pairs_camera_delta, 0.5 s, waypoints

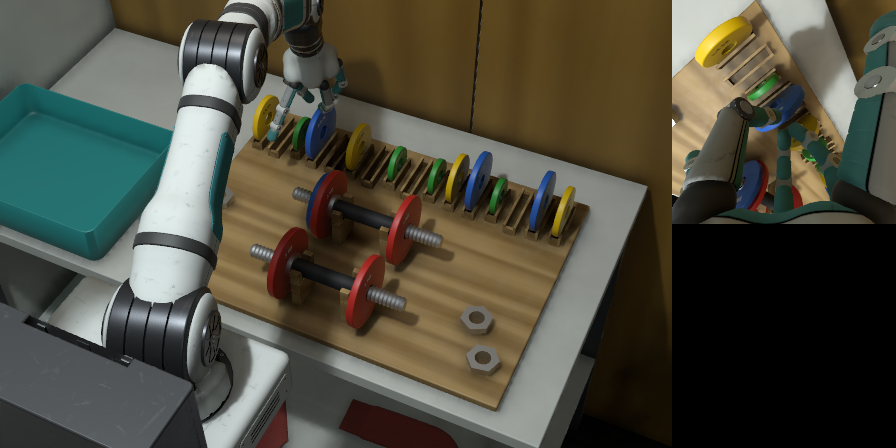R -32 -228 1876, 12 54 83, 89 31 -33, 14, tips 0 -18 143, 112 -36 130, 8 11 143, -8 11 144, -113 -36 129. Base. Camera 1354, -3 -69 -73

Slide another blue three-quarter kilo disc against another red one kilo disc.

position x=+1 y=+1 z=+1 rotation rx=+0.1 ry=+0.0 rz=+0.0 grip=+9 thumb thumb_x=+0 thumb_y=-2 thumb_z=+3 index index_x=+2 index_y=+0 index_z=-1 middle middle_x=+3 middle_y=+5 middle_z=+3 ring ring_x=-3 ring_y=+5 ring_z=+3 little little_x=+0 little_y=+0 little_z=+0 | base forward=+0 left=+0 turn_left=+0.0
